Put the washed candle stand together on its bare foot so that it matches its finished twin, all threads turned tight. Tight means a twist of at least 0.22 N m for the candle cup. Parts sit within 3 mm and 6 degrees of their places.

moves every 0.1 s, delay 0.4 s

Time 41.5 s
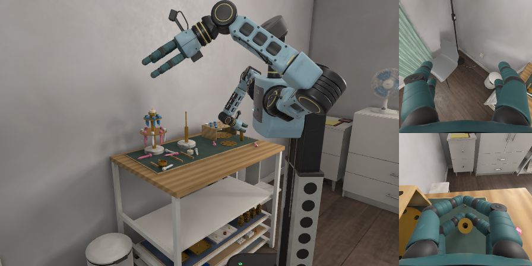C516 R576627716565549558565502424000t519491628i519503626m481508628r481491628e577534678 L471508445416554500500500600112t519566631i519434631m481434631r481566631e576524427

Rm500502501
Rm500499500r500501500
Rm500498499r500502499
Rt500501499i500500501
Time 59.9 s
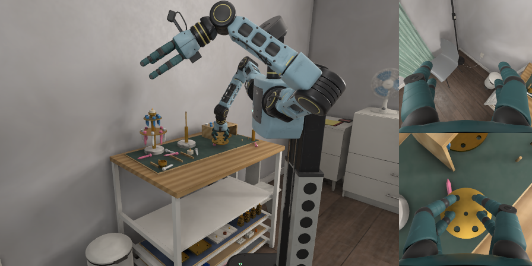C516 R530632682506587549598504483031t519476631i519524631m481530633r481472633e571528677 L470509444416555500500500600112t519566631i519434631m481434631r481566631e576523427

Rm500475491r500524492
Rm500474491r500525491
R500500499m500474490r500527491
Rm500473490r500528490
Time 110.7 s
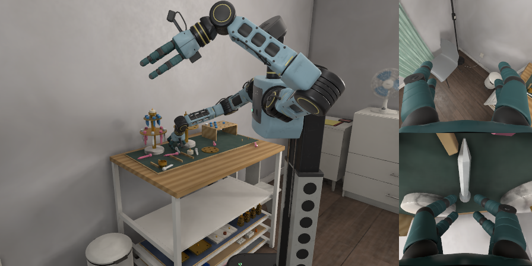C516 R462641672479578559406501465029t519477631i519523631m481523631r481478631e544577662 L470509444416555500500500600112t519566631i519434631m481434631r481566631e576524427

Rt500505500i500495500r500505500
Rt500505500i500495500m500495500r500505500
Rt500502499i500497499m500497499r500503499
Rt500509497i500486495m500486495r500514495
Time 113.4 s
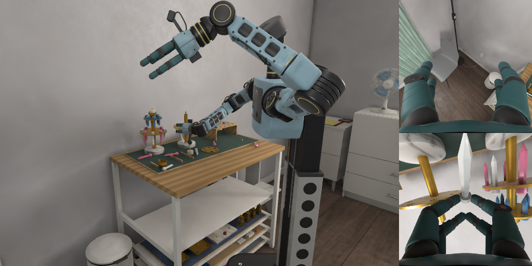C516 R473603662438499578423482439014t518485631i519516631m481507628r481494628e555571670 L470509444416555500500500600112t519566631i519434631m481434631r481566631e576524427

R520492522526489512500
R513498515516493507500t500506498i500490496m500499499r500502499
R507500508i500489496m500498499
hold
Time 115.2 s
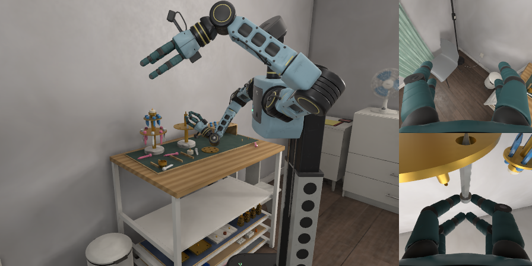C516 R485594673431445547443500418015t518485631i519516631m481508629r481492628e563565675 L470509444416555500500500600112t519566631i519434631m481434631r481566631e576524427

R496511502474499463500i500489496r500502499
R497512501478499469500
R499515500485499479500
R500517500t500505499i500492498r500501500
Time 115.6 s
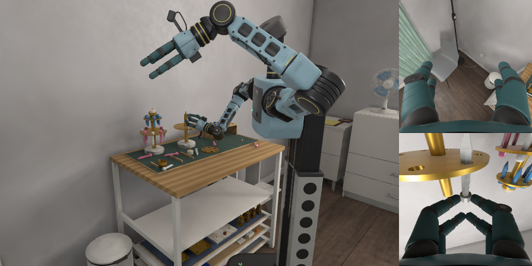C516 R483599674419484557443500418015t518485631i519516631m481508628r481493628e569551678 L470509444416555500500500600112t519566631i519434631m481434631r481566631e576524427

R501514500t500502500i500497499r500501500
Rt500499500i500501500m500501500r500499500
Rt500497499i500503499m500503500r500496500
Rt500495499i500505499m500506500r500494500
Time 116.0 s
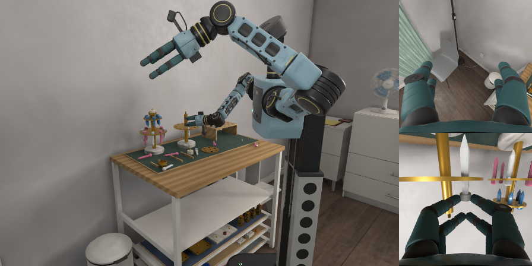C516 R482604675420522555443500418015t518485631i519516631m481508628r481493628e573543679 L470509444416555500500500600112t519566631i519434631m481434631r481566631e576523427

Rt500490500i500510500m500513502r500486502
Rt500493500i500507500m500513502r500487502
Rm500511502r500489502
Rt500499500i500501500r500493501
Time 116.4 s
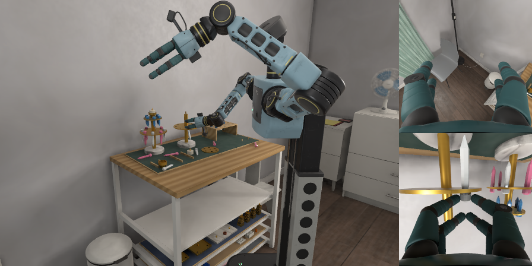C516 R482607675420525555443500418019t518483631i519518631m481509628r481491628e573543679 L470509444416555500500500600112t519566631i519434631m481434631r481566631e576524427

Rm500504501r500496501
hold
hold
R504494498
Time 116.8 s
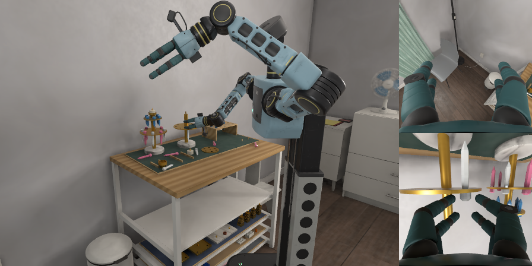C516 R482607675420525555443500418034t518475631i519525631m481523630r481478630e573543679 L470509444416555500500500600112t519566631i519434631m481434631r481566631e576524427

R509489495501500501500
R517486491505504505500t500504499i500493498m500493498r500507498
R525489489508509509500t500503500i500497500m500498500r500502500
R537504489508515512500t500506499i500491498m500490498r500509498
R547520494505521511500t500499501i500501501m500501501r500498501
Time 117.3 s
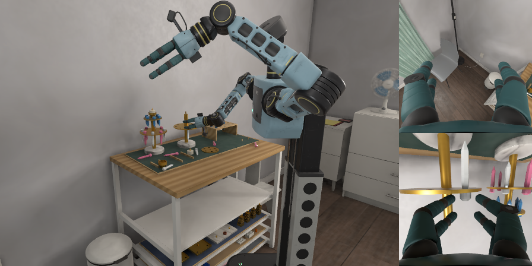C516 R482606675420525555443500418034t518475631i519525631m481524631r481476631e573542679 L470509444416555500500500600112t519566631i519434631m481434631r481566631e576524427

R554538505496527503500t500505499i500492498m500492498r500507498
R556548516486531495500t500498501i500504501m500504501r500496501
R554552526478536490500i500503501m500504501
R551551530474539488500
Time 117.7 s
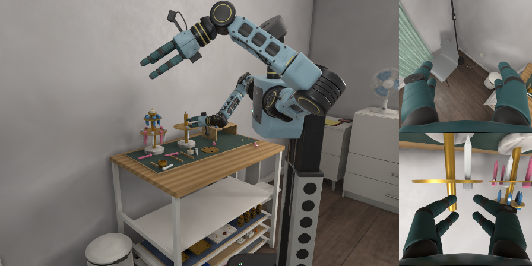C516 R492605672426514566434500425024t518479630i519519630m481518630r481481630e571548679 L470509444416555500500500600112t519566631i519434631m481434631r481566631e576523427

R548545529473541487500r500497501
R546537525473540488500
R539528519478534490500
R530519513483526492500
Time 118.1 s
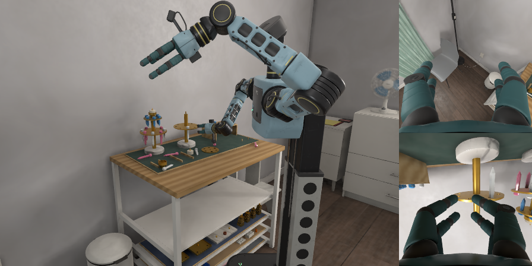C516 R507618677448527581415495448027t518478631i519521630m481520631r481479630e569553678 L470509444416555500500500600112t519566631i519434631m481434631r481566631e576524427

R518511507490516495500
R509505503
hold
hold
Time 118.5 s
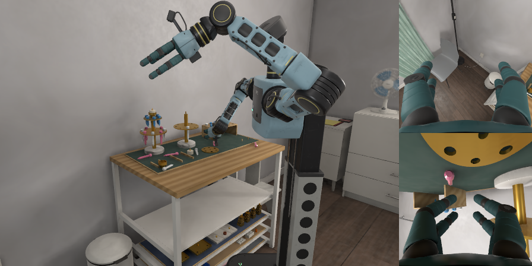C516 R521631685486553584401497486029t518477631i519522631m481522631r481477631e570551678 L470509444416555500500500600112t519566631i519434631m481434631r481566631e576524427

hold
R502504502
R502509504
R502515507499501500500
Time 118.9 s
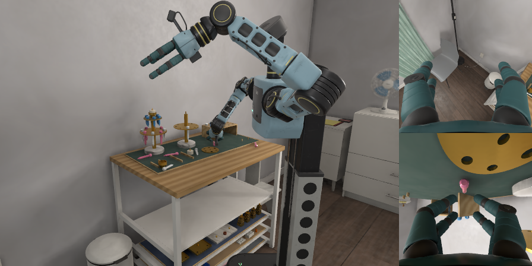C516 R524633686497558581400500496029t518477631i519522631m481522631r481477631e570550678 L470509444416555500500500600112t519566631i519434631m481434631r481566631e576523427

R501519509
R501518509
R501516508
hold
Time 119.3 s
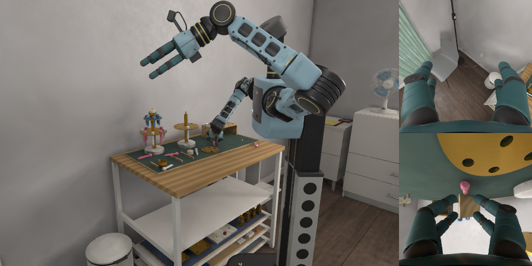C516 R524636687497559581400500496029t518477631i519522631m481522631r481477631e569551678 L470509444416555500500500600112t519566631i519434631m481434631r481566631e576524427

hold
R501502501
Rt500505500i500495500m500495500r500505500
hold
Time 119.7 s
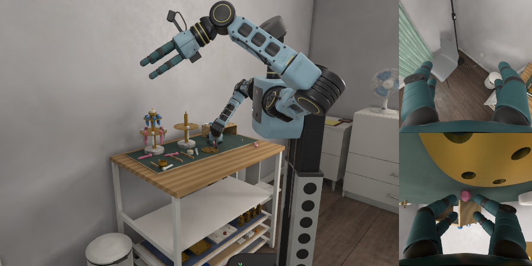C516 R524640689498559581400500497029t518477631i519522631m481522631r481477631e569554678 L470509444416555500500500600112t519566631i519434631m481434631r481566631e576524427

Rt500505500m500495500
Rt500505500i500495500m500495500r500505500
Rt500501500i500499500m500499500r500501500
Rt500507498i500490497m500490497r500510497
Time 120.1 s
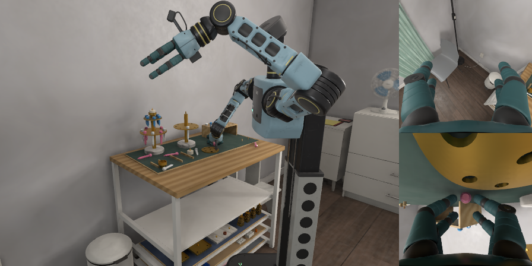C516 R525641690497559581400500497023t518481631i519519631m481520631r481480631e568554678 L470509444416555500500500600112t519566631i519434631m481434631r481566631e576524427

Rt500513494i500479491m500480491r500520491
Rt500517492i500475487m500476488r500524488
Rt500514494i500478490m500485493r500515493
Rt500513495i500479491m500491496r500509496
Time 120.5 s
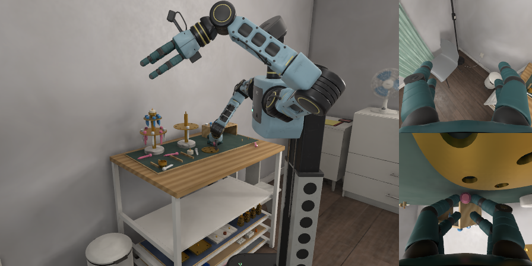C516 R525641690497559581400500497017t518484631i519517631m481515631r481484631e568554678 L470509444416555500500500600112t519566631i519434631m481434631r481566631e576524427

Rt500512496i500481492m500492497r500508497
Rt500511496i500482492m500493497r500507497
Rt500510496i500483493m500494497r500506497
Rt500509497i500485494m500495498r500505498
Ri500486495m500496499r500504499
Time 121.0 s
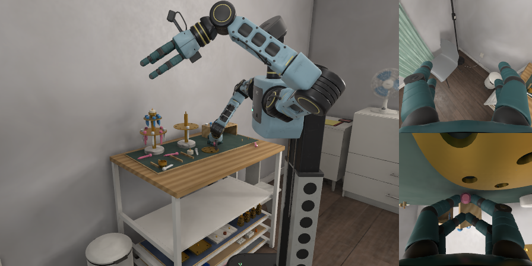C516 R524641690497559581400500497014t518486630i519515631m481506627r481494627e568554678 L470509444416555500500500600112t519566631i519434631m481434631r481566631e576524427

R501498500t500508498i500487495m500497499r500503499
R501492500t500507498m500498499r500502499
R500483499499501500500i500488496m500499499r500501499
R494468496496504500500t500506498i500490497m500500499r500500499
R487452491491508500500t500505498i500491497m500501500r500499500
R477438487485512501500
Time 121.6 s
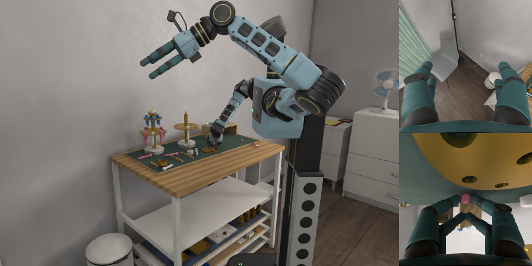C516 R525641690497559581400500497014t518485631i519516631m481506628r481493628e569553678 L470509444416555500500500600112t519566631i519434631m481434631r481566631e576524427

R469428484479515502500
R461423483474516505500t500506498i500489496m500499500r500501500e509479500
R456422484470516507500t500507498i500488496m500498500r500502500e506489500
R450425486466515511500i500488495m500497499r500503499
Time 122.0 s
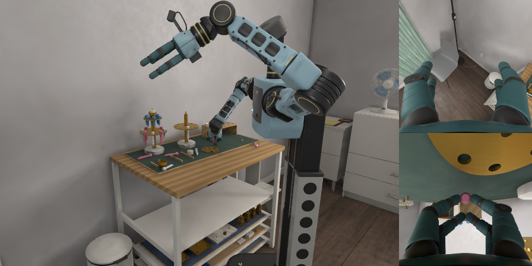C516 R521628687502565576400500503015t518485631i519516631m481507628r481492628e571546679 L470509444416555500500500600112t519566631i519434631m481434631r481566631e576524427

R445431487462514514500
R439441489458513517500i500489496m500499499r500501499
R437451491455511520500t500506498i500491497m500500499r500500501
R437466495453511521500m500501500r500499500
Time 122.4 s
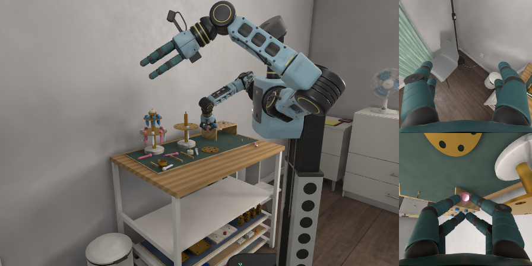C516 R510608683509582557402498519015t518485631i519516631m481507628r481492628e573541679 L470509444416555500500500600112t519566631i519434631m481434631r481566631e576524427

R441480499453511521500t500505498
R448495505454513520500
R457507511456514518500
R470513515464513514500t500506498i500490496m500499500r500501500
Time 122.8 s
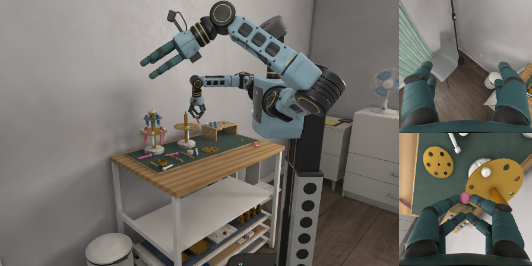C516 R492591678499599516406493535015t518485631i519516631m481507628r481492628e567543679 L470509444416555500500500600112t519566631i519434631m481434631r481566631e576524427

R482514515474510510500t500507497i500488495m500497499r500503499
R491510511485507507500t500508497
hold
Rt500508498r500503499
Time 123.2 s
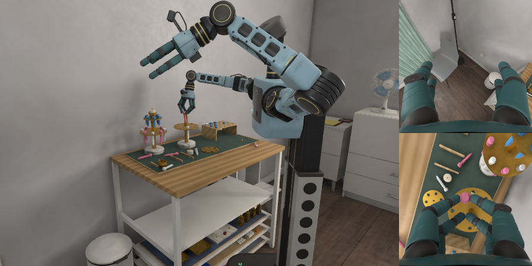C516 R475589678479593469413497550015t518484631i519516631m481508628r481492628e560548677 L470509444416555500500500600112t519566631i519434631m481434631r481566631e576524427

Ri500487495m500497499
hold
hold
Rt500507498i500489496m500499500r500501500
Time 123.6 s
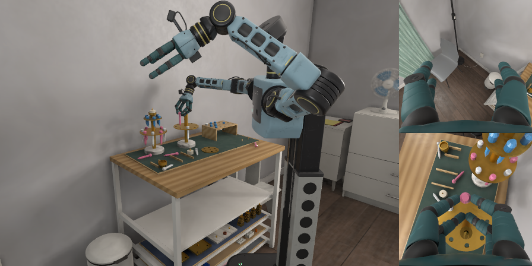C516 R472592682470584455417500556014t518485631i519515631m481507628r481493628e559549677 L470509444416555500500500600112t519566631i519434631m481434631r481566631e576524427

Rt500506498i500491497m500501500r500499500
R501499499t500505498i500492497
R502499498m500502501r500498501
Rt500504499i500493498
Rt500505498i500491497r500500501
